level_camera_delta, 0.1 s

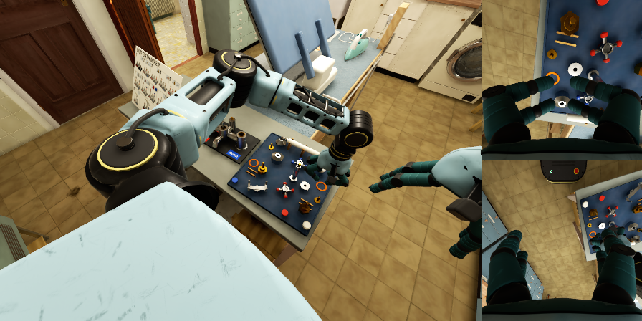R 300 302 120, 0 100 0, -59 0 81, 112, tips 19 -66 131, 19 66 131, -19 66 131, -19 -66 131. L 263 528 316, -1 100 0, -90 -1 43, 18, tips 19 17 110, 19 -17 109, -19 -17 109, -19 17 108. Base. Head 54 53. Camera 634, 0 80 59, 100 0 0

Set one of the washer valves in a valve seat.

R500500500 L516544483500502499499t500500500i500500499m500501500r500499500 B500500500
